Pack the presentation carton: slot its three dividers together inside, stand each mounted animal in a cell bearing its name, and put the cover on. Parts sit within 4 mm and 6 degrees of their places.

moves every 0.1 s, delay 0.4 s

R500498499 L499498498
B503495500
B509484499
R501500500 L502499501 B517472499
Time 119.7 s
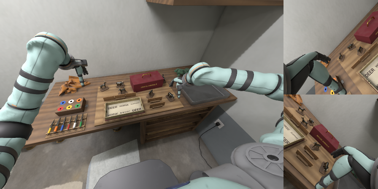C545 R549597353500600500476500597081t513490603i518589604m503590605e618545291 L428573349500600500524500403081t513510603i518411604m503411605e397575280

L507500505 B522464499
B522463499
R504501503 B518471499
B510484499
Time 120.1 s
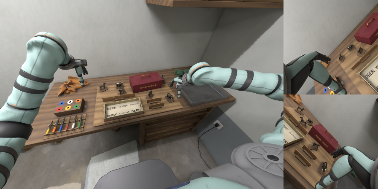C545 R550596354501600500476500597081t513490603i518589604m503590605e619545292 L428573349501600500524500403081t513510603i518411604m503411605e399575281

hold
hold
hold
hold
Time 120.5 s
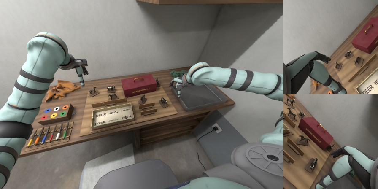C546 R548598352499600499476501597081t513490603i518589604m503590605e614545287 L427573348499600499524499403081t513510603i518411604m503411605e393575276

hold
hold
hold
hold
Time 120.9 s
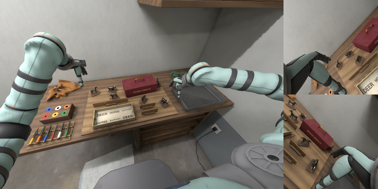C545 R549596353501600501476500597081t513490603i518589604m503590605e620545293 L427573349501600501524500403081t513510603i518411604m503411605e399575281

hold
hold
hold
L502502501e495496500
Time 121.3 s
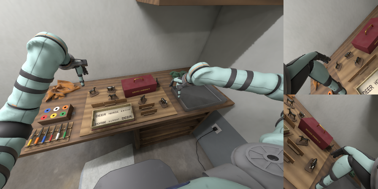C545 R549598352500600499476500597081t513490603i518589604m503590605e617545290 L427573348500600500524500403081t513510603i518411604m503411605e397575279

R501499500 L501505500e489494498
Re500504500 L499507499e489497498
R499496498e500504500 L499507498e491499499
Re500506501 L499510498e491501500
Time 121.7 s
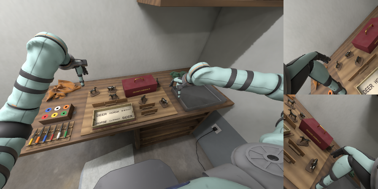C545 R549597353500600500476500597081t513490603i518589604m503590605e618545291 L428573349500600500524500403081t513510603i518411604m503411605e398575280

Re500507501 L499512498e490504500
Re500508501 L499514499e491506501
Re499509501 L499516499e491507501
Re499510500 L500517499e491508501
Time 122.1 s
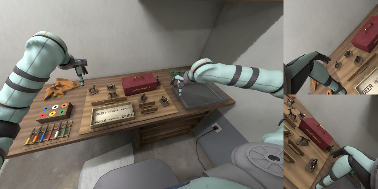C546 R550593351500600500476500597081t513490603i518589604m503590605e619542289 L428573347500600500524500403081t513510603i518411604m503411605e393569277

R499497498e499511500 L500518499e491509502
Re499511500 L499518499e492510503
Re499513501 L499519498e492512503
R500497499e499514501 L500519498e492512503
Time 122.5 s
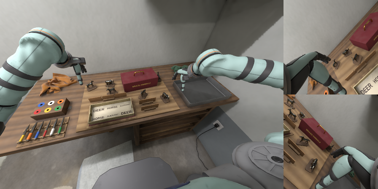C547 R550585348500600500476500597081t513490603i518589604m503590605e619537285 L429573344500600500524500403081t513510603i518411604m503411605e389563274

Re499514501 L500519499e492512503
Re498514502 L499520499499500500500e493512503
Re498514502 L499519498e493511503
Re498516503 L500518498e493511503
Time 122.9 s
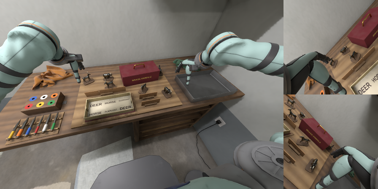C549 R552574343500600500476500597081t513490603i518589604m503590605e621531280 L430571339500600500524500403081t513510603i518411604m503411605e387557270

R500499499e498517504 L500517499e493511503
R500499499e498516504 L500515499e494510503
Re498515504 L500514498e494509503
Re498514505 L500512498e495508502
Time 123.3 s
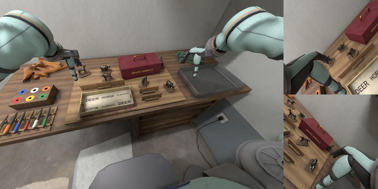C552 R553562337500600500476500597081t513490603i518589604m503590605e622525274 L432570334500600499524499403081t513510603i518411604m503411605e384551266

Re498514506 L500510498e496506502
R500500499e498511505 L500507498e496503501
Re498510505 L499506498e497503501
L500503499501500500500e498500500
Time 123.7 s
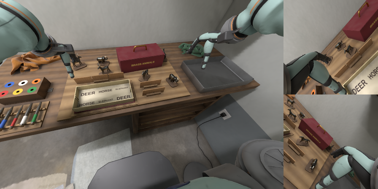C554 R555552332500600500476500597081t513490603i518589604m503590605e622521268 L433567329500600499524499403081t513510603i518411604m503411605e383545262

L500501499e499499500
Le499498499
hold
hold
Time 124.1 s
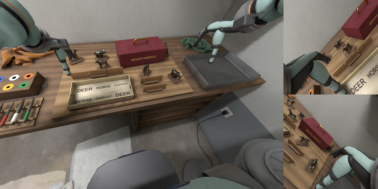C556 R556547328500600500476500597081t513490603i518589604m503590605e623520266 L434565325500600499523499403081t513510603i518411604m503411605e382540259

L500500499
hold
L502501502t500496501i500504501m500504500
L509506510501500500500t500490501i500510501m500510500
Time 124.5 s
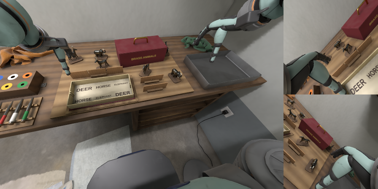C556 R556546328500600500477500597081t513490603i518589604m503590605e623520266 L434564325500600500523500403081t513510603i518411604m503411605e381538258

L517511519503500500500t500489501i500512501m500512500
L523515528504500501500t500487500i500512500m500512500
L525517531504500501500t500489500i500511500m500512500
L522514526504500500500t500489500i500511500m500512500
L515509516503500500500t500487500i500511500m500512500
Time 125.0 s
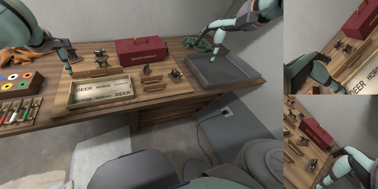C556 R556546328500600500477500597081t513490603i518589604m503590605e623520266 L436565327500600500523500403079t513507604i518415605m503414605e383539261

L506503506t500488500i500511500m500512500
L501500500t500489500i500512500m500512500
Lt500491500i500506500m500505500
L499499499t500497500i500505500m500505500
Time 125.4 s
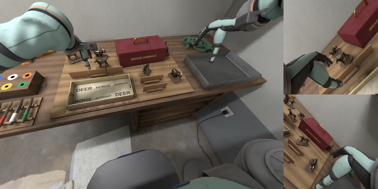C556 R556546328500600500477500597081t513490603i518589604m503590605e622520266 L446572340499600505523505403050t513493605i518430606m504429605e393545270

Lt500496500m500503500
Lt500496499i500506499m500503499
L499498498t500499500i500501500m500501500
L499497498t500499500
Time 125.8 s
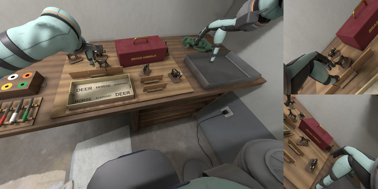C556 R556546328500600500476500597081t513490603i518589604m503590605e622520266 L448574342499600506523507403024t513480605i518443606m504442605e394546272

hold
hold
hold
L500508499
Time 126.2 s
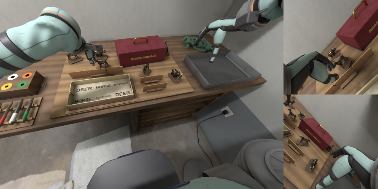C556 R556546328500600500476500597081t513490603i518589604m503590605e622520266 L448573342499600506523507403017t513476604i518447605m504445605e394546272

L500516499
L499520499501500500500
L499521498
L500519498
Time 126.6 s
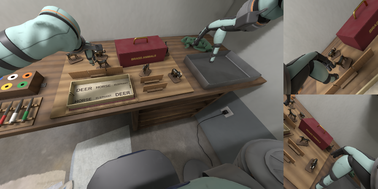C556 R556546328500600500476500597081t513490603i518589604m503590605e622520266 L448574342499600507523507403018t513476605i518445606m504445605e394546272

L500516498
L500509499
hold
hold
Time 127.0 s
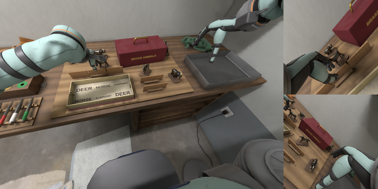C556 R556546328500600500476500597081t513490603i518589604m503590605e622520266 L448583342499600507523507403018t513476605i518445606m504445605e394551271

hold
Lt500495500i500506500m500505500
hold
Lt500495500i500507500m500505500
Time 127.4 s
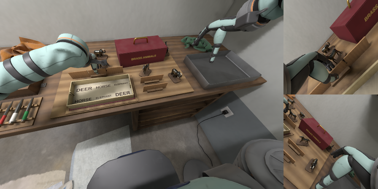C556 R556546328500600500476500597081t513490603i518589604m503590605e622520266 L448587342499600507523507403018t513476605i518445606m504445605e394554271

Lt500495500i500507500m500506500
Lt500495500i500507500m500505500
Lt500495500i500506499m500506500
Lt500495500m500506500
Lt500497498i500504498m500501499
